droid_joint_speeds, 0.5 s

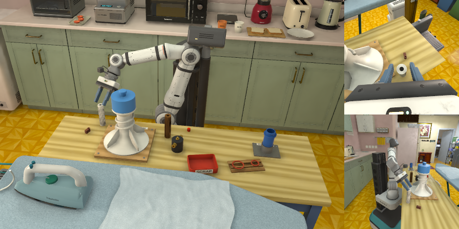R joints 48 -23 126 41 57 108, 373 -167 143, 67 8 -74, 12 -99 1, 44. Torso joints 162. Base. Camera 1221 993 1028, -64 -52 -57, -64 77 2

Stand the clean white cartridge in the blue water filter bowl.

[-0.02, 0.01, 0.09, 0.03, -0.11, -0.03, 0.60, 0.000, -0.001, 0.000, 0.000]
